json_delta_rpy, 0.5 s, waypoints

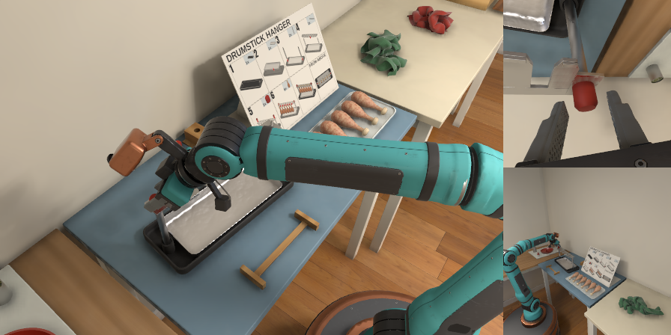R 558 323 209, 56 37 -75, -54 84 1, 42. Camera 55 539 838, 49 -47 -73, -69 -72 0

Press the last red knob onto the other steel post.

{"arm": {"position": {"x": 16.7, "y": -41.5, "z": 28.8}, "rotation": {"roll": -4.0, "pitch": 6.2, "yaw": 12.9}}}
